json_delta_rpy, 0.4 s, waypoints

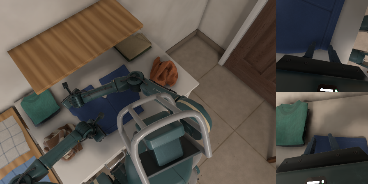R 624 96 828, 65 9 -76, 15 -99 1, 42. L 337 71 819, -1 -34 -94, -100 2 0, 42. Base. Camera 7 129 1891, 31 -30 -90, -68 -73 1

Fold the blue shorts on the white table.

{"right": {"position": {"x": 1.8, "y": 7.2, "z": -2.5}, "rotation": {"roll": 0.0, "pitch": -0.1, "yaw": 0.6}}, "left": {"position": {"x": 0.2, "y": -0.1, "z": -2.8}, "rotation": {"roll": 0.1, "pitch": 0.4, "yaw": 1.0}}, "base": {"forward": -0.2, "left": 0.0, "turn_left": 0.0}}
